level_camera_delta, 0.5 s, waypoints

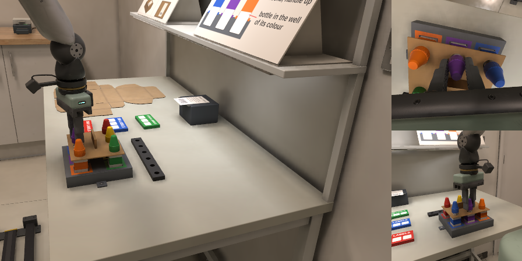R -288 370 803, 0 100 0, -63 0 78, 25. Base. Camera 465, 2 39 92, 100 -5 0

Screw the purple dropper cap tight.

R500500500500612500494
